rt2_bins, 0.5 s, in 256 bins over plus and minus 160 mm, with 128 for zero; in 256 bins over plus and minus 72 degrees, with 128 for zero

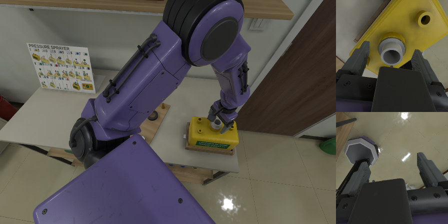R 416 -569 465, 0 0 -100, 0 -100 0, 94. L 485 136 180, 0 0 -100, -26 -96 0, 85. Base. Head 48 56. Camera 98 53 747, 37 42 -83, 74 -67 0

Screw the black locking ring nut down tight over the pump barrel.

0 128 128 128 128 128 128 0 126 132 153 128 128 129 26 128 128 128 128 128
